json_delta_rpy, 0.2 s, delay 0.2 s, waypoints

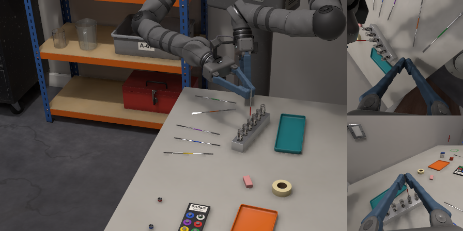R 556 285 1010, 30 94 -17, 95 -31 0, 3. L 400 195 919, 41 36 -84, -64 -55 -55, 0. Camera 1877 992 1884, -67 -51 -54, -58 81 -4

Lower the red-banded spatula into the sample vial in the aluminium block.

{"right": {"position": {"x": 0.1, "y": 0.0, "z": -15.4}, "rotation": {"roll": -0.2, "pitch": 0.0, "yaw": 0.0}, "grip": 0.00}, "left": {"position": {"x": 0.2, "y": 0.0, "z": 0.0}, "rotation": {"roll": -0.5, "pitch": 0.0, "yaw": 0.1}}}
